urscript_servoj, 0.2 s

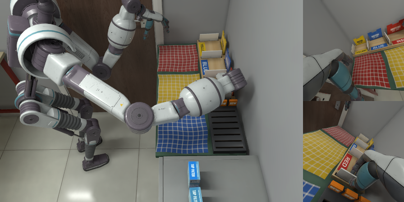R joints 83 56 -46 67 100 -77 -65, 800 -497 76, 1 0 -100, 44 90 0, 14, tips 21 40 153, 29 73 155, 6 74 155. L joints 55 -23 -16 122 -28 -115 1, 654 -28 202, 0 0 -100, -100 0 0, 119, tips 21 14 152, 30 -130 154, 6 -130 154. Torso joints 423. Base. Camera 192 -1179 1125, 20 59 -78, 91 -41 -8
servoj([1.4520, 0.9795, -0.8043, 1.1616, 1.7522, -1.3412, -1.1296]) # right
rq_move(226) # right
set_thumb([0.021, 0.040, 0.153]) # right
set_index([0.029, 0.073, 0.155]) # right
set_middle([0.006, 0.074, 0.155]) # right
servoj([0.9635, -0.4033, -0.2804, 2.1227, -0.4819, -2.0055, 0.0121]) # left
rq_move(0) # left
set_thumb([0.021, 0.014, 0.152]) # left
set_index([0.030, -0.130, 0.154]) # left
set_middle([0.006, -0.130, 0.154]) # left
set_torso([0.423])
set_base([0.000, 0.000, 0.0000])

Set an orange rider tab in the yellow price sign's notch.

rq_move(227) # right
set_thumb([0.022, 0.041, 0.153]) # right
set_index([0.029, 0.074, 0.155]) # right
set_middle([0.006, 0.075, 0.155]) # right
